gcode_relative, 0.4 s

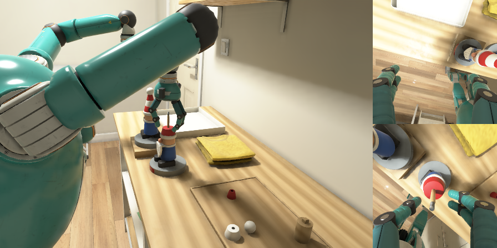R 432 32 171, -1 1 -100, 59 -81 -1, 50, tips 0 -34 146, 12 33 147, -12 33 146. L 432 376 262, 0 0 -100, 0 -100 0, 126, tips 0 75 145, 12 -74 147, -12 -74 147. Base. Camera 43 -727 499, 49 80 -35, 86 -51 3

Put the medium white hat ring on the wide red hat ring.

T1 G91 G1 X-18.4 Y-97.8 Z-17.6 A-0.2 B0.2 C-6.5 S50.6
